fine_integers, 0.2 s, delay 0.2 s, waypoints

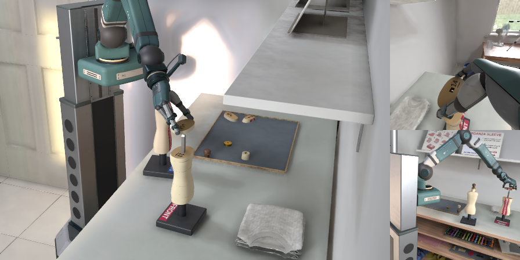R 725 -293 324, 64 24 -73, 37 -93 1, 61, tips 15 -4 124, 15 99 126, 6 44 69. Base. Camera 1542 -1178 861, -60 68 -42, 74 67 3
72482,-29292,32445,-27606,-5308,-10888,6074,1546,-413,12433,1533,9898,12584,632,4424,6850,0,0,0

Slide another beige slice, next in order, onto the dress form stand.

72482,-29292,30845,-27604,-5310,-10889,4478,1543,-3,12519,1533,9610,12668,633,4378,6883,61,0,-6
